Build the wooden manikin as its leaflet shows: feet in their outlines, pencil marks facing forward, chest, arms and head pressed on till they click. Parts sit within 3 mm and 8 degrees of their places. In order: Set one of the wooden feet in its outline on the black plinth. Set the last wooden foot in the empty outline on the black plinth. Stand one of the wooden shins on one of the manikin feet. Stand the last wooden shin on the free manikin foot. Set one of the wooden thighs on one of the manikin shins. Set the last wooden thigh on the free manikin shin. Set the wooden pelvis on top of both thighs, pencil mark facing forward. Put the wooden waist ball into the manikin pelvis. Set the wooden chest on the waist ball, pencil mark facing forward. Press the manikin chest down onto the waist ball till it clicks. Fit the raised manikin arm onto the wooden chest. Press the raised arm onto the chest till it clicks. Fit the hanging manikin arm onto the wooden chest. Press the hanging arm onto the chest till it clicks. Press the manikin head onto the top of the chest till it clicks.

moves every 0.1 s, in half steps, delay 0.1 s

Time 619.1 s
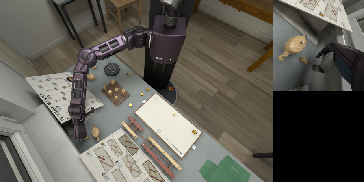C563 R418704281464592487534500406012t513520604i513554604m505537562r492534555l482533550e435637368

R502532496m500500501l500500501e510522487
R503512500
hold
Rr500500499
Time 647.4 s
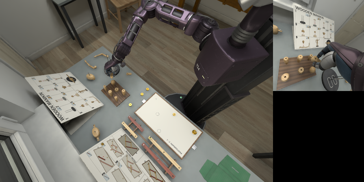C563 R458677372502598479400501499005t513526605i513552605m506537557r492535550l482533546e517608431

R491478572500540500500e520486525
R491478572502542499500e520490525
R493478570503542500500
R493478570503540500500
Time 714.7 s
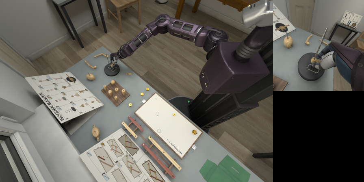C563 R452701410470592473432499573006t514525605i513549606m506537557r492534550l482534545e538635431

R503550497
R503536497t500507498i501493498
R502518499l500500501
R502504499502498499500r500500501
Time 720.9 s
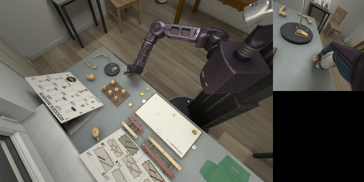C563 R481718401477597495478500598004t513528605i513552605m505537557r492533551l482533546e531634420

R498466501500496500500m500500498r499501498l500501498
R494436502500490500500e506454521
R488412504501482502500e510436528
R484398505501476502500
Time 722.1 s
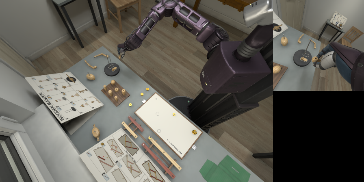C563 R470670406481597486440500580004t512528605i513552605m505537554r491535548l482534544e542607434

R409488538498472501500
R418498536500478503500
R432502530500482503500
R452510521501488502500
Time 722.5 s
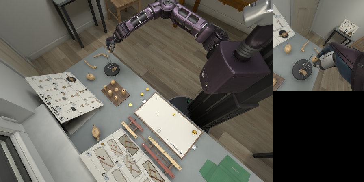C563 R451666414485597482425501566004t512528605i513552605m505537554r491535548l482534544e538611429

R472522510501492502500t502508498r500501500
R488528504501496502500
hold
R502504499
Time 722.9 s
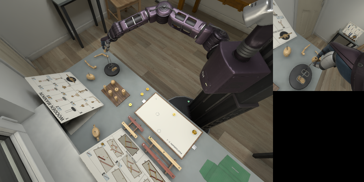C563 R445670416485597481422500562004t513528605i513552605m505537554r492536548l482534544e535614427

hold
hold
hold
R503504497500502500500
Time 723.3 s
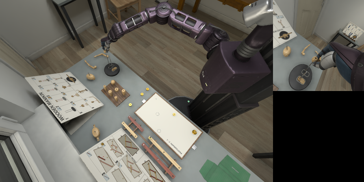C563 R445670416485597481422500562004t513528605i513552605m505537554r492536548l482534544e535615427

R505508496497504500500
R505510496
R503506497
R502506499
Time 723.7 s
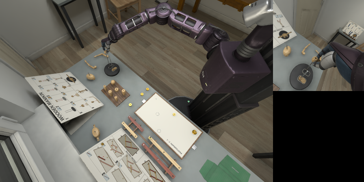C563 R445672416485597480423501564004t513528605i513552605m505537554r492536548l482534544e535616427

R502506499e496496495
R502506499e496496495
R503504497e499498498
R503502497e501504502
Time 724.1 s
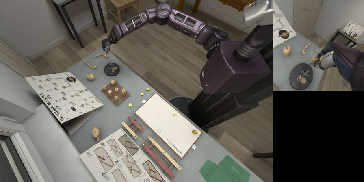C563 R445674416485597480423501564004t513528605i513552605m505537554r492536548l482534544e535615427

hold
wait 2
R502500499
R502504499
R503504497
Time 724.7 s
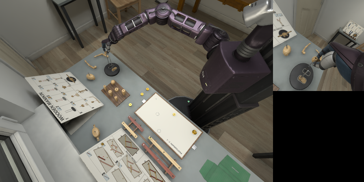C563 R445674416485597480423501564004t513528605i513552605m505537554r492536548l482534544e535616427

R503504497
hold
R502500499
hold
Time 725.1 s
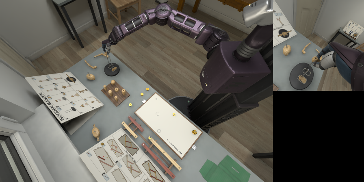C563 R446675416485597480423501564004t513528605i513552605m505537554r492536548l482534544e535616427

hold
R503518497
R503540497
R502562499
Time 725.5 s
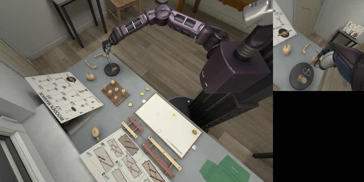C563 R446677416485597480423501564004t513528605i513552605m505537554r492536548l482534544e535617427

R502572499
R502578496
R503578497e488542482
R503578497
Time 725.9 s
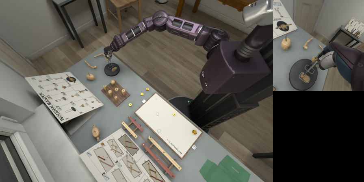C563 R446692416485597480423501564004t513528605i513552605m505537554r492536548l482534544e533624425

R502576499
R502570499
R502562499503500500500
R503548497
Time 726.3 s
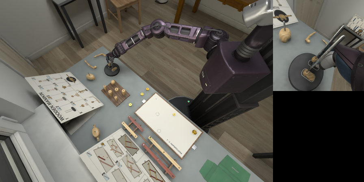C563 R446708416485597480423501564004t513528605i513552605m505537554r492536548l482534544e531636419

R503534497
R502516499
hold
hold
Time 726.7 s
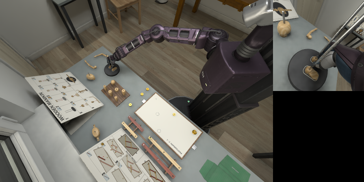C563 R446713416485597481423501564004t513528605i513552605m505537554r492536548l482534544e531639417

Rt500506498i501493498
Rt500502499i500498499
Rt500499500i500501500
Rt500497500i500503500
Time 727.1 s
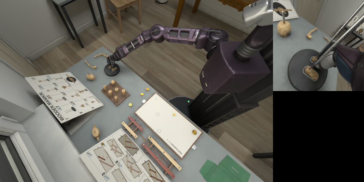C563 R446713416485597481423501564005t513527605i513553605m505537554r492536548l482534544e530640417

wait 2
Ri500499500
Ri500499500
R502496499t500498500
R504484502t500499500
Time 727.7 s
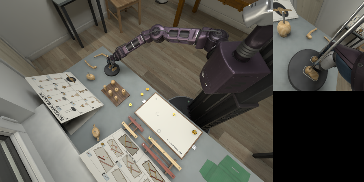C563 R446713416485597481423500564008t513525605i513555606m505537554r492536548l482534544e530639417

R507470505t500498500m500500501r500500501l500500501
R509462505t500499500m500500502r500498503
R508464504t499500500m500500506r500499503l500499504e508468519
R506476501t500501500
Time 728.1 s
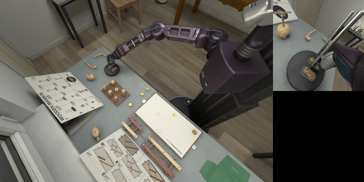C563 R446709417485597481423500564009t513524605i513555606m505537555r492535549l482534545e531636420

Rr500498503
Rm500500502r500498503
Rm500500502l500500501
Rl500500501
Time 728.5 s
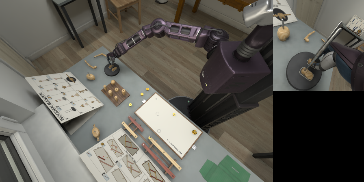C563 R447706417485597481423500564008t513524605i513555605m505537561r492533554l482533548e532633422

Rt500499500i500501500
Rt500492502i500510502m499501510
Rt500480502i502522502m499508527r500501501l501500501
Rt500471499i505528499m498531540
Rt500473497i505523497m500550532
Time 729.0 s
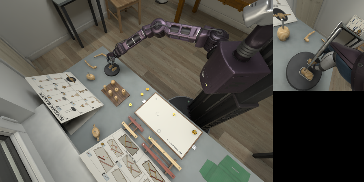C563 R447706417485597481423500564031t513512607i514571608m504539581r492533554l482533549e532633422

Ri505513497m501540516
Rm501526502r500500501
hold
hold
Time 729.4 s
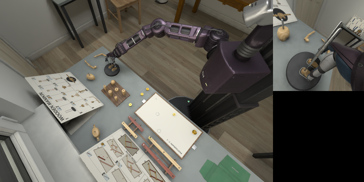C563 R447706417485597481423500564080t513490603i519588605m505585606r492533555l482533550e532633422

hold
R522488492t500516501i500488501m500488500
R546476483500500503500e529476551
R571462476499500506500t500513500i500488500m500488500
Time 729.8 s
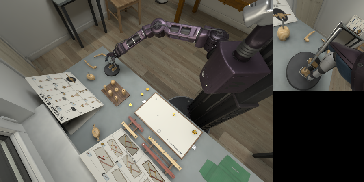C563 R449705417485597481423500564072t513498605i520582606m505583605r492533556l482533550e534631426

R587456470501498507500t500511500i500490500m500488500
R597452464501498507500t500513500i500489500m500488500
R602450461499498506500t500508500i500489500m500488500
R602448461499498506500t500505500i500494500m500495500
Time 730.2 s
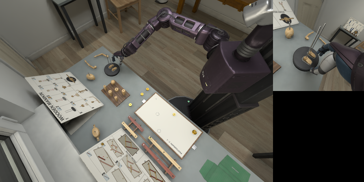C563 R463698412481596482423497563045t513511605i520570606m505570605r492533556l482533550e542626437

R602450458499498506500t500503500i500495500m500495500e550480542
R593456443499498506500m500496500e530484524
R576462422499498506500t500503499i500497499m500497499r500500499e503482503
R550478403501498507500t500499500i500499500m500499500r500501500e463488468
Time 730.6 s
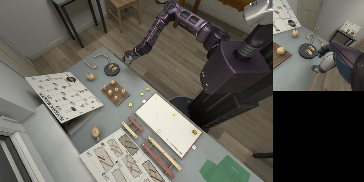C563 R484687402476595481422492562031t513517605i520561606m505561605r492533556l482533550e551622445

R520488391501498507500t500501500e436492441
R486506390501498507500e424504423
R455512400499498506500t500501500
R427522423501498507500
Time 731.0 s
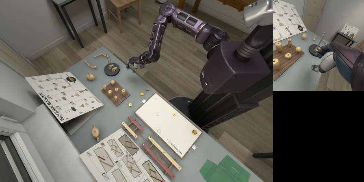C563 R486686381471594481422488561030t513518604i520561606m505561605r492534556l482533550e537622431

R407526447501498507500
R397530463501496507500e461526434
R394530471499498508500e469534440
R398528473499498508500e473538439
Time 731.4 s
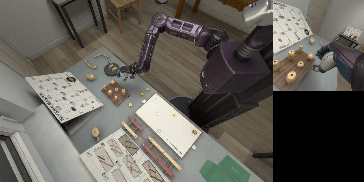C563 R470691372468593481422485560030t513518604i520561606m505561605r492534556l482533550e531626421

R406528476501498507500e478540438
R421520479501498507500e481526438
R441518484e488522450
R467508491e493516472
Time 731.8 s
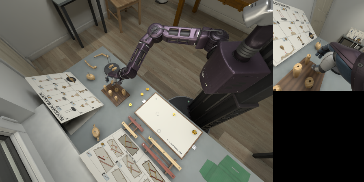C563 R451696367464591481422482559030t513518604i520561606m505561605r492534556l482533550e526633408

hold
R498498501
hold
hold
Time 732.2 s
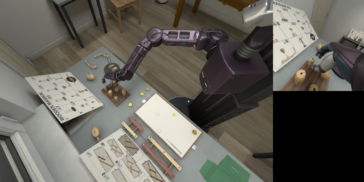C563 R446697366463591480422481559030t513518604i520561606m505561605r492534556l482533550e525634404

R486512496501500502500
R474524493
R477532493
R489534496
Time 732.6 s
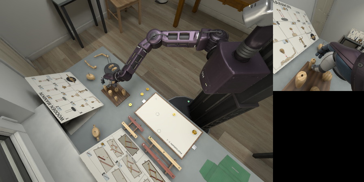C563 R443700365463591481422480559030t513518604i520561606m505561605r492534556l482533550e524638400

R497532500
R502530499
R502516499
hold
